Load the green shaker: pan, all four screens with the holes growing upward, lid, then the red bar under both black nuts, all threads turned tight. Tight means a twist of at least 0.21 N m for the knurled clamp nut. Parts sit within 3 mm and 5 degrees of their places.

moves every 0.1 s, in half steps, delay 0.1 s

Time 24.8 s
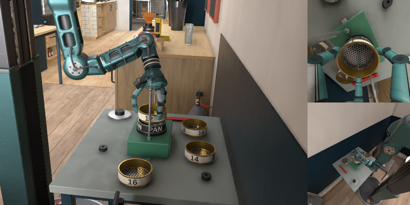C521 R498607505501600500460500591098t500441653i549528653m450529653e428570515

R500510500i480486497m519483498
R501508502i480486497m519483498
R500508500i480486497m519483497
R500506500i480486497m519483497
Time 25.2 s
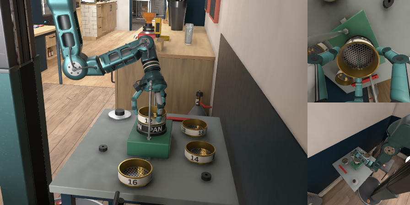C521 R498610505500600500460500591098t500441653i549528653m450529653e428570515

Ri480486497m519483497
Ri480486497m519483497
Ri480486497m519483497
Rt500513500i485489499m515488499
R500500500t500504500i495496500m505496500
Rt500499500i501500500m499500500
R500498500t500499500m499501500
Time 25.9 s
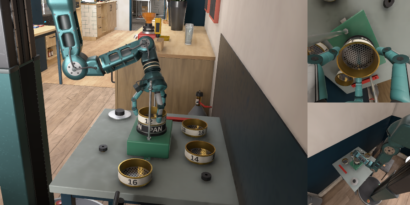C521 R498610505500600500460500591099t500441653i549528653m450529653e428570515

Rt500498500i501501500m499501500
Rt500498500i502501500m498501500
R500498500t500495500i506503500m495503500
R500484500t500491500i510506500m491505500
R500464500t500489500i511507500m490506500
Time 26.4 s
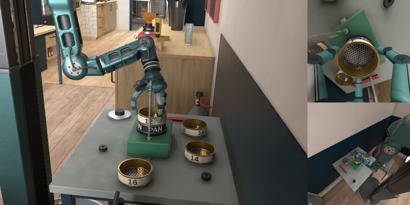C521 R498610505500600500460500591105t500438653i551530653m447531653e428570515

R507438495
R517424487
R544434470500498500500t500499500
R572458453499496503500
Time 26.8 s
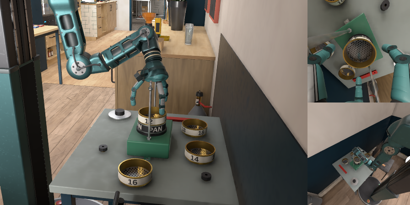C521 R500598504501600500460500591130t500426653i563536653m437537653e433569515

R591492446499496503500
R597522450500494500500
R594544455499494498500
R591556457499494498500
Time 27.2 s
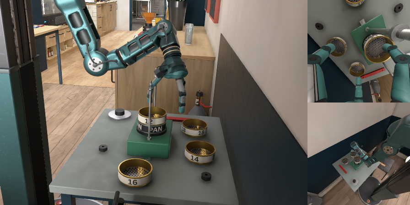C521 R517595493499600500457499590131t500426653i563537653m436537653e450565512

R585566459499492498500
R579574461499492498500
R565582469499494498500
R549586477499496498500
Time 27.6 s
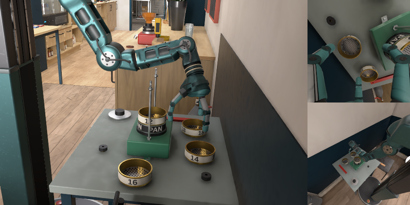C521 R535608485499600500452499588131t500426653i564537653m436537653e462558508

R528574489
R509554496499498496500
R500530500
hold
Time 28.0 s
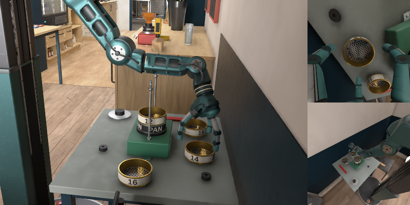C521 R542623481499600500450500587131t500426653i564537653m436537653e469553506

hold
hold
R501508502t500506500i496498500m503498500
R501514502502500499500
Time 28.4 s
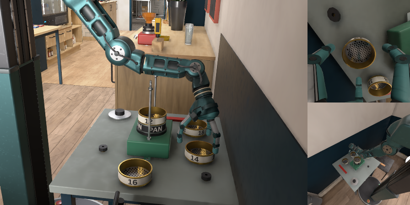C521 R542624481500600499450500586131t500426653i564537653m436537653e469553506

R501520502i496498500m503498500
R500524500t500502500i496498500m503498500
R500526500i496498500m503498500
R500526500t500502500i496498500m503498500
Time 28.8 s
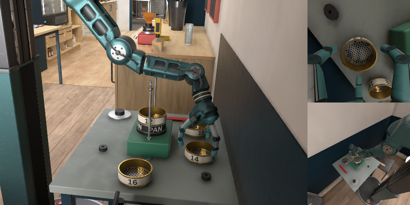C521 R542628482500600500450500586120t500432653i559534653m440535653e470552506

R500522500t500503500i496498500m503498500
R500516500t500503500i496498500m503498500
R500508500t500503500i496498500m503498500
Rt500503500i496498500m504498500
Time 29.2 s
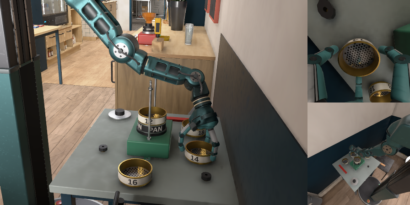C521 R542633481500600500450500586112t500435653i554531653m444533653e472551506

R500500500t500503500i496498500
Rt500503500i500500499m504498500
Rt500503500i501501500m504498500
Rt500503500m504498500
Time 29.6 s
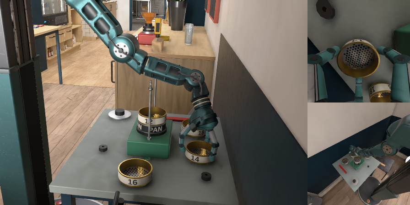C521 R542633481500600500450500586104t500439653i551530652m448530653e472551506

Rt500501500m499500500
Rt500505500i490494500m508496500
Rt500512500i481489499m517490499
Rt500518499i476486497m524486497
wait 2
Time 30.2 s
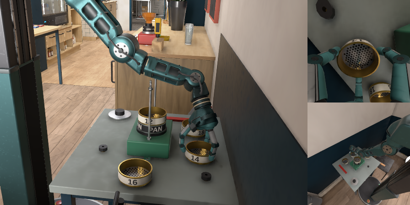C521 R542633481500600500450500586099t500441653i549529653m450529653e472551506

R500484500
R500466500
R499442503
R494424511500502500500
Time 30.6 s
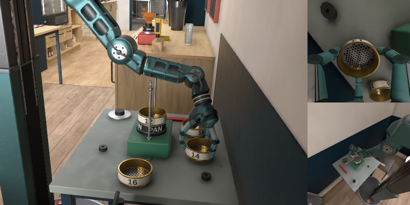C521 R542630481500600500450500587099t500441653i549528653m450529653e471552506

R485410523500508500500
R477406535501512502500
R467408547501516502500
R457416555501518502500
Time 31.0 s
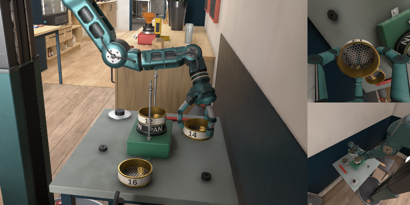C521 R538610487500600500455500589099t500441653i549528653m450529653e465556509

R443426558500520500500
R431436554501520502500
R416452545501516502500
R406464534499510503500
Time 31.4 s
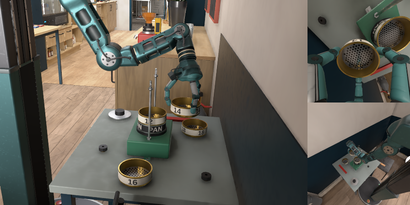C521 R528596497501600500467500594099t500441653i549528653m450529653e459560514

R397480527499498503500
R396492520501488502500
R413512514501484502500m522486497
R437526509501484502500m522486497
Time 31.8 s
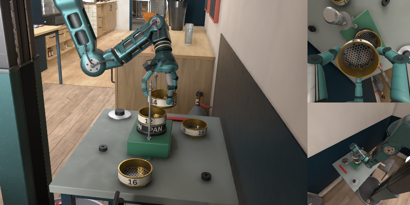C521 R505592504501600500465500594099t500441653i549528653m450529653e444567516

R465532505m522486497
R488528502501496502500m522486497
R500518500m522486497
Rm522486497
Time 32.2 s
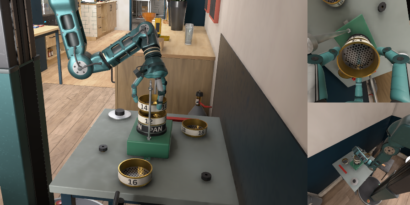C521 R498598505500600501459499591099t500441653i549528653m450529653e433570515

R500500500m522486497
Rm522485497
Rm522485497
R500502500m522485497
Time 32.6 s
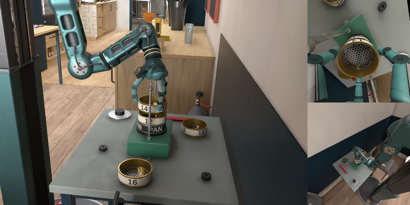C521 R498598505500600501460499591099t500441653i549528653m450529653e433570515

R498506501m521485497
R498510501m521485497
R500510500m521485497
R500510500m521485497
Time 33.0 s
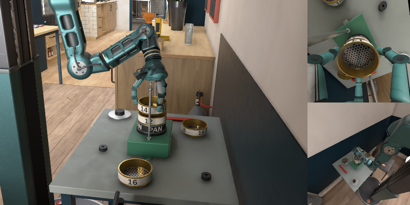C521 R498600505499600501459499591099t500441653i549528653m450529653e432570515

R500508500m521485497
R498508501m521485497
R500508500m521485497
R500506500m521485497
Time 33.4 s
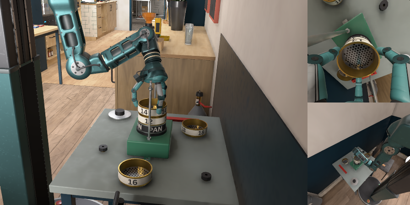C521 R498602505499600501460499591099t500441653i549528653m450529653e431570515

Rm521485497
R500502500500500500500m521485497
Rm521485497
Rt500513499i483490498m516488498
R500500500t500504500i494497500m505496500
Rt500499500i501500500m499500500
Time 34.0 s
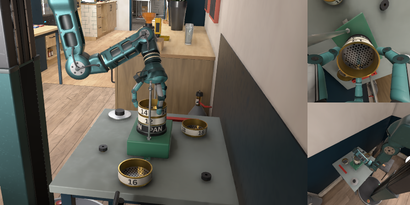C521 R498602505500600500460500591100t500441652i550529653m449529653e431570515

R500498500t500499500i501501500
Rt500498500i501501500m499501500
Rt500498500i502501500m498501500
R500498500t500495500i505503500m495503500
R500484500t500490500i509505500m491505500
R500468500t500489500i511506500m490506500
R502448495
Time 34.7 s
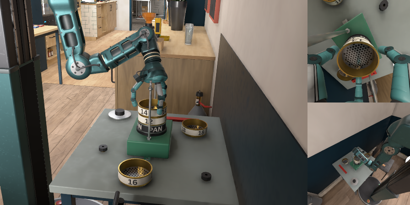C521 R498601505500600500460499591110t500436652i554531653m445532653e431570515

R505434485500498500500
R513438455500494500500
R518454425500492500500
R514478403498492501500
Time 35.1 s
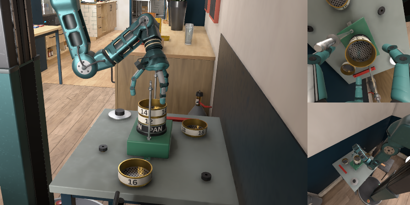C521 R499589501500600500458500591130t500426653i564537653m437537653e438569515

R503500396
R491518397500498500500
R482528402499498498500
R475538407
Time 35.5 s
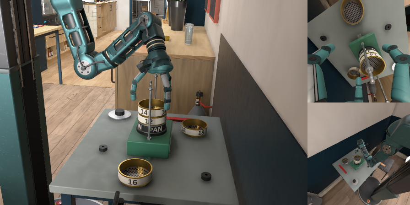C521 R501587482500600500454500589130t500426652i564537653m437537653e440568508

R469548413497498499500
R465556419498496501500
R463562424498496501500
R464572434497496499500
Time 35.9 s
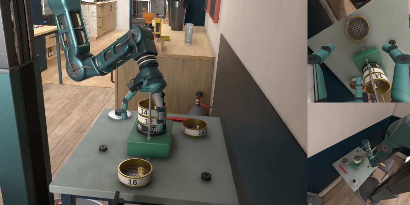C521 R494597461500600500452500588130t500426652i564537653m437537653e435569505

R466582444499496498500
R474586461
R484584474
R493566488
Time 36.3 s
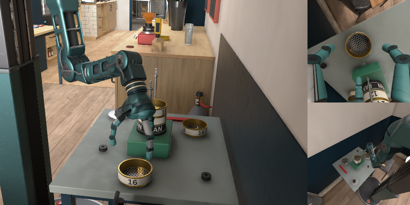C521 R488613449500600501450499587130t500426652i564537653m437537653e429570505

R497546497
R498524501
hold
hold
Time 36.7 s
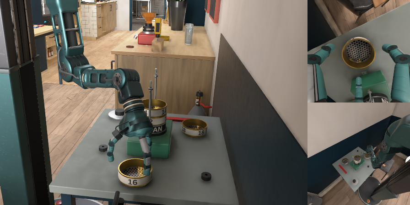C521 R487624447500600500450500587130t500426652i564537653m437537653e428570505

hold
R502506499498498501500t500504500i498499500m502499500
R502514499t500506500i496498500m504498500
R502520499
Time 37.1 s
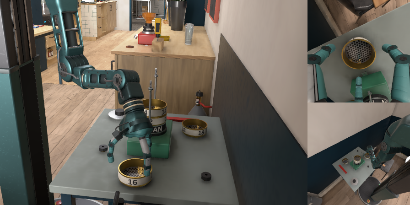C521 R487625447500600499450501586127t500428652i563536653m438536653e428570506

R502524499i496498500m504498500
R502526499i496498500m504498500
R500526500t500502500i496498500m504498500
R500522500t500502500i496498500m504498500
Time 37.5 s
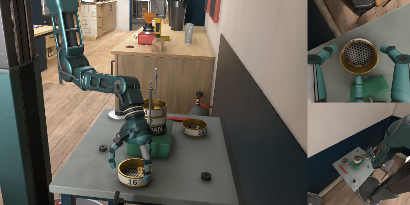C521 R487630447500600499450500586117t500432653i558533653m442533653e428570505

R500516500t500503500i496498500m504498500
R500508500t500503500i496498500m504498500
Rt500504500i496498500m504498500
Ri496498500m504498500
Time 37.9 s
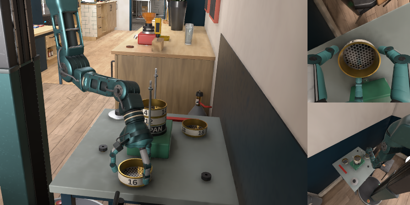C521 R487633447500600499450501586108t500436652i553531653m447531653e428570505

Rt500503500i496498500m504498500
Rt500503500i500500501m501500500
Rt500504500i501500500
Rt500504500
Rt500504500i501500500
Rt500498500
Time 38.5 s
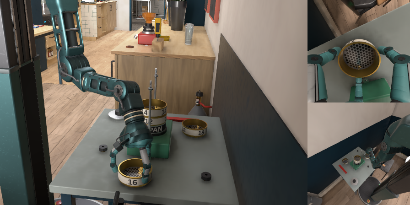C521 R487633447500600499450501586103t500442652i553531653m448530652e428570505

Rt500505500i491495500m509495500
Rt500512500i482489499m518490499
Rt500518498i476486497m524486497
R500498500
R500484500
R501466502t500515499
R506446504
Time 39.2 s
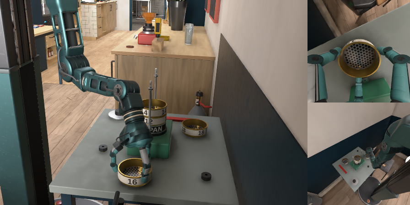C521 R487633447500600499450500586098t500444652i551530652m450529653e428570505

R514430510
R529416521500496500500
R543414533500494500500
R555420543501492502500
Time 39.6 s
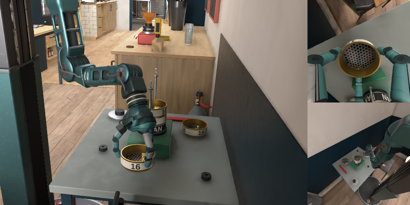C521 R490618449500600499449501586098t500444652i551530652m450529653e429570505

R563430549503492501500
R568438555502492499500
R570446561500490500500
R570450565500490500500
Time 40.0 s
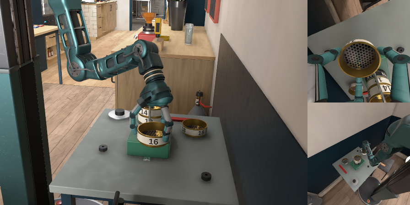C521 R502603459500600499444500583098t500444652i551529652m450529653e438568503

R567454569502490499500
R563456575502492499500
R556458579500492500500
R540464588500492500500
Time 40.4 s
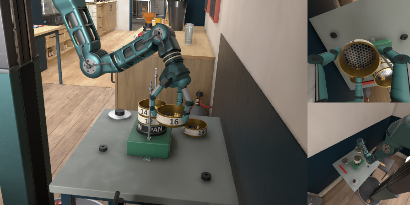C521 R517593474500600499438501579098t500444652i551529652m450529653e449564505

R517468596
R484476594502502499500
R454482586502510499500
R424488565503516501500
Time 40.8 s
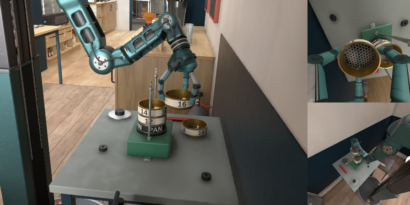C521 R522587491500600499436501577098t500444652i551529652m450529653e453563511

R410494545503522501500
R416506526501524502500
R434518512501520502500
R461526504
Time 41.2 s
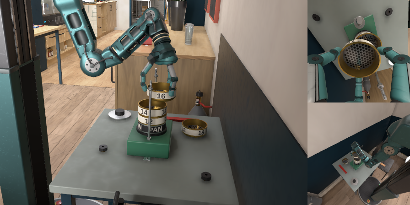C521 R504585504500600500448500585098t500444652i551529652m450529653e442567516

R485528499501504502500
R497518499
hold
hold
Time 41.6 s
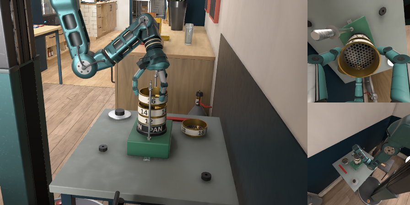C521 R499590505500600500452500588098t500444652i551529652m450529653e436569516

hold
R500500500
R497504499
R497506499
R498508501
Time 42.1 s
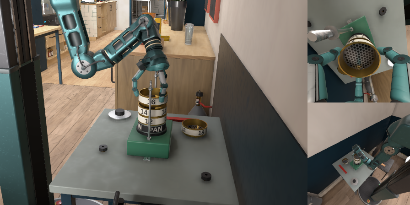C521 R499591504500600500452500588098t500444652i551529652m450529653e436569515

R500508500
R500510500
R500510500
R500510500
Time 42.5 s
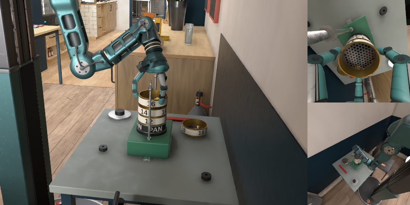C521 R499593504500600500452500588098t500444652i551529652m450529653e435569515

R500506500
hold
R498502501500500500500
hold
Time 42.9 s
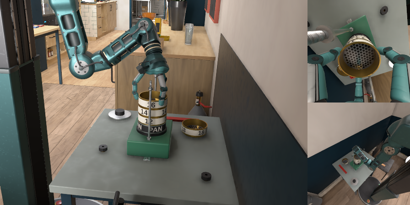C521 R499594504500600500452500588098t500444652i551529652m450529653e434569515

R500502500
Rt500508500i488494500m512493500
R500500500t500499500i500500501m500500501
R500498500i501500500m499500500
Rt500499500i501501500m499501500
Rt500498500i501501500m499501500
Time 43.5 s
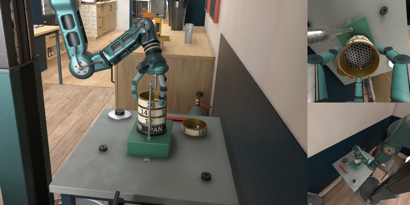C521 R499594504500600500452500588102t500442652i553531653m449530653e434569515

Rt500497500i502501500m498501500
R500490500t500491500i507504500m493504500
R500474500t500487500i511506500m489506500
R513460501500494500500t500488500m490506500
R533450502500486500500i504502500
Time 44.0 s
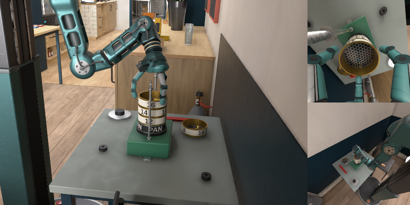C521 R499591504500600500452500588119t500433653i560534653m442534653e435569515

R561456509500476500500t500498500
R588478518500470500500
R604494531500472500500
R605498546500484500500
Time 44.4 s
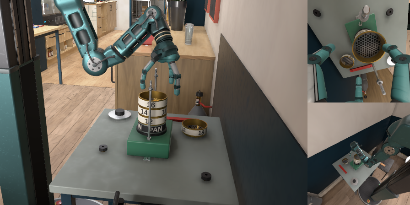C521 R508583506500600500442500581131t500426653i564537653m436537653e448565516

R596508560499498498500
R584528569501512497500
R571552567501518497500
R558574561499520498500
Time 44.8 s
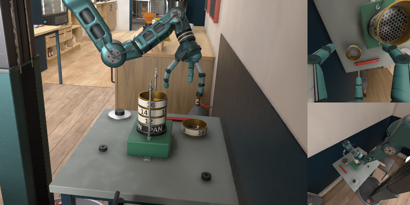C521 R531585518499600500436500577131t500426653i564537653m436537653e462558522

R545590551499518498500
R534602538501516497500
R523608527501512497500
R515606518501508497500
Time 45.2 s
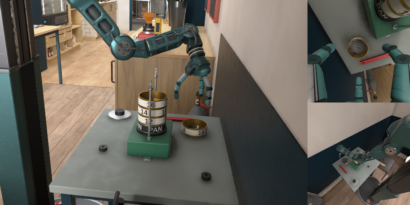C521 R541603528499600500446500584131t500426653i564537653m436537653e468553527

R506592510
R501568504
R500542500
hold
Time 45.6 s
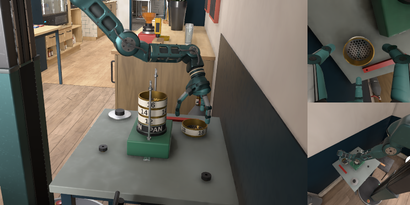C521 R543622531500600500449500586131t500426653i564537653m436537653e472550529

R500504500
hold
hold
R498506501t500506500i497498500m503498500
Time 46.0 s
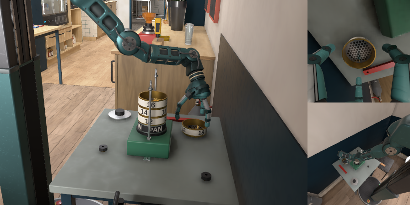C521 R543624531500600500449500586131t500426653i564537653m436537653e473549529

R498512501
R500520500i497498500
R500524500i497498500m503498500
R499528498498502501500i497498500
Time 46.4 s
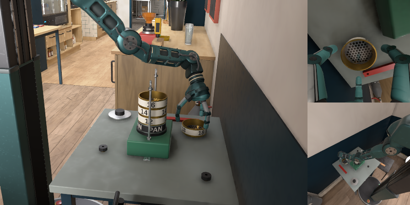C521 R543626531500600500449500586123t500432653i561535653m439535653e473549529

R500526500t500501500i497498500m503498500
R500522500t500502500i497498500m503498500
R500516500t500503500i497498500
R500508500t500503500i497498500m503498500
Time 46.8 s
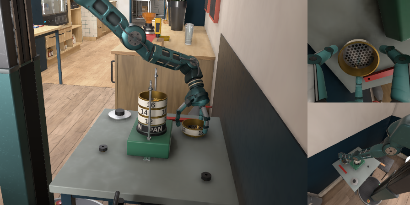C521 R543632531500600499450500587116t500433653i557533653m442533653e477545531

R500502500t500503500i497498500m503498500
Rt500503500i496498500m503498500
Ri496498500m503498500
Rt500503500i496498500m503498500
Rt500503500i496498500m503498500
Rt500503500i501500500m503498500
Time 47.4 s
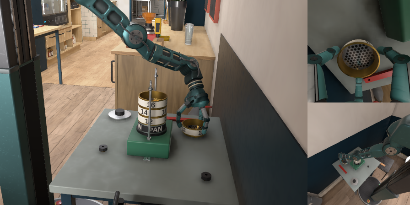C521 R543633531500600500450500587104t500439653i551530653m448530653e478543531

Rt500501500m504498500
Rt500503500i494497500m505497500
Rt500510500i485491499m513493499
Rt500517499i477487497m521488498
Rt500518499i477487497m522487497
hold
R500490500e497492499
R500474500e497476499
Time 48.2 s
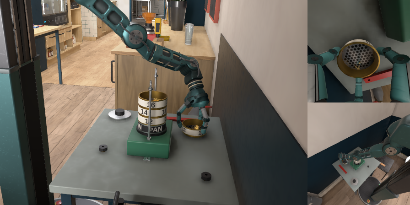C521 R543633531500600499450500587098t500441653i550529652m451529653e478543531

R500456500e493468498
R500446500e486470497
R498450501e489470498
R500456500e495464498
